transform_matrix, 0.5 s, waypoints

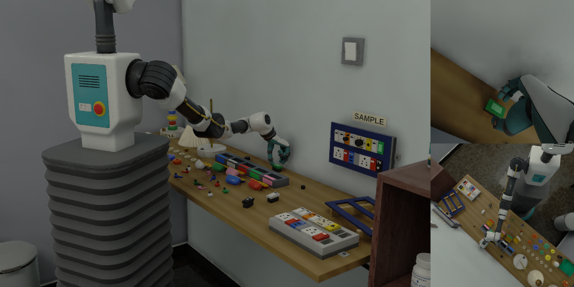R 665 -351 46, -1 0 -100, 84 -54 -1, 37, tips 15 21 124, 23 73 125, 6 73 125, -10 40 66, -22 39 60. Base. Camera -1217 -1013 682, 86 44 -27, 45 -89 -1
matrix: 0.544 0.839 -0.007 0.665 0.839 -0.544 0.004 -0.351 -0.001 -0.008 -1.000 0.046; gripper: 0.037; thumb: 0.015 0.021 0.124; index: 0.023 0.073 0.125; middle: 0.006 0.073 0.125; ring: -0.010 0.040 0.066; little: -0.022 0.039 0.060
base: 0.000 0.000 0.000

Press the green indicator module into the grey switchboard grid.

matrix: 0.545 0.838 -0.006 0.665 0.839 -0.545 0.004 -0.351 0.000 -0.007 -1.000 0.030
